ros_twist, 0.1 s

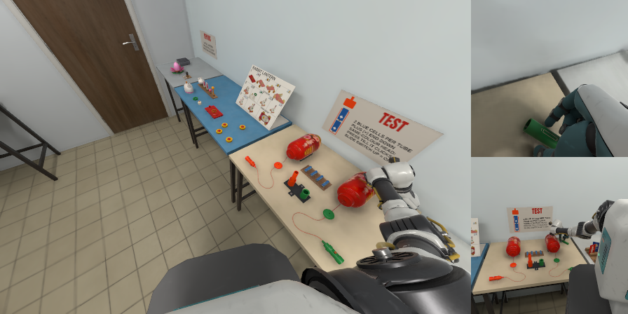R 220 -771 20, 0 0 -100, -62 -79 0, 15, tips 15 25 125, 15 68 126, 6 43 74, -10 41 66, -21 39 60. Base. Camera 74 -24 691, 64 -14 -76, -21 -98 0

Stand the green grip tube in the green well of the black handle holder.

twist: {linear: {x: 0.001, y: -0.004, z: -0.007}, angular: {x: 0.00, y: 0.00, z: 0.00}}
gripper: {position: 0.008}
thumb: {thumb_x: 0.001, thumb_y: 0.019, thumb_z: 0.000}
index: {index_x: 0.000, index_y: -0.025, index_z: 0.001}
middle: {middle_x: 0.000, middle_y: 0.000, middle_z: 0.000}
ring: {ring_x: 0.000, ring_y: 0.000, ring_z: 0.000}
little: {little_x: 0.000, little_y: 0.000, little_z: 0.000}
cmd_vel: {linear: {x: 0.000, y: 0.000}, angular: {z: 0.00}}
